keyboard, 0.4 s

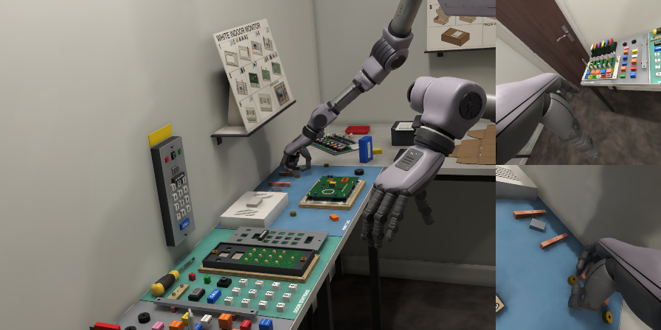R 98 687 2019, 0 100 -1, -100 0 9, 15, tips 15 25 109, 23 67 109, 5 43 75, -11 40 66, -27 38 60. L 204 423 909, 0 100 0, 93 0 36, 96, tips 15 12 123, 26 -105 124, 5 -106 125, -16 -106 122, -40 -102 103. Base. Camera 706, -3 30 95, 99 11 0

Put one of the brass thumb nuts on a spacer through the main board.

R> a1 f4 x1
